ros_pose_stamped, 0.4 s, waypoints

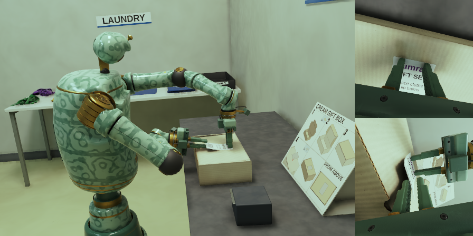R 451 2 112, 98 0 -18, 18 -1 98, 13. L 559 3 102, 0 0 -100, -1 -100 0, 33. Base. Camera 350 -1406 638, 0 96 -27, 100 -2 -8
right_pose: {position: {x: 0.4506, y: 0.0025, z: 0.1122}, orientation: {x: 0.546, y: 0.540, z: 0.453, w: 0.452}}
right_gripper: {position: 0.0131}
left_pose: {position: {x: 0.5594, y: 0.0034, z: 0.1020}, orientation: {x: 1.000, y: -0.003, z: -0.002, w: 0.002}}
left_gripper: {position: 0.0332}
base: {forward: 0.0000, left: 0.0000, turn_left: 0.000}

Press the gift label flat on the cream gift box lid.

right_pose: {position: {x: 0.4378, y: 0.0023, z: 0.1136}, orientation: {x: 0.546, y: 0.540, z: 0.453, w: 0.453}}
left_pose: {position: {x: 0.5589, y: 0.0035, z: 0.0985}, orientation: {x: 1.000, y: -0.003, z: -0.005, w: 0.004}}
base: {forward: 0.0002, left: 0.0000, turn_left: 0.000}
